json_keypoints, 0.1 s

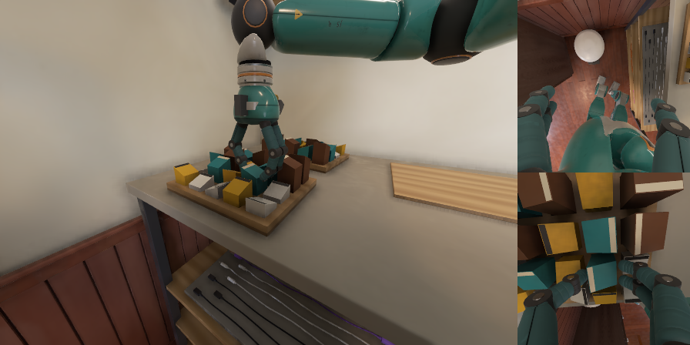R 479 -177 867, 0 0 -100, -89 -46 0, 41, tips 0 -30 145, 12 28 147, -12 28 146. L 299 165 1066, 1 0 -100, 32 -95 0, 126, tips 0 75 145, 12 -74 147, -12 -74 147. Base. Head -26 20. Camera 183 -41 978, 85 -41 -34, -44 -90 0
{"right": {"points": [479.4, -177.3, 987.2, 506.1, -162.8, 867.2, 452.3, -190.7, 867.2], "thumb": [0.0, -29.5, 145.4], "index": [11.5, 27.8, 146.6], "middle": [-11.5, 28.4, 146.2]}, "left": {"points": [297.9, 164.5, 1186.1, 322.5, 95.7, 1066.1, 275.8, 234.1, 1066.0], "thumb": [0.0, 75.1, 145.4], "index": [11.5, -74.0, 146.6], "middle": [-11.5, -74.0, 146.6]}, "base": [0.0, 0.0, 0.000], "head": [-0.451, 0.348]}

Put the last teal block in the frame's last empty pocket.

{"right": {"points": [479.4, -177.4, 987.2, 508.0, -161.9, 867.2, 450.4, -191.8, 867.2], "thumb": [0.0, -31.1, 145.4], "index": [11.5, 30.6, 146.6], "middle": [-11.5, 30.3, 146.2]}, "left": {"points": [297.6, 164.3, 1185.9, 322.3, 95.4, 1066.0, 275.5, 233.8, 1065.9]}}
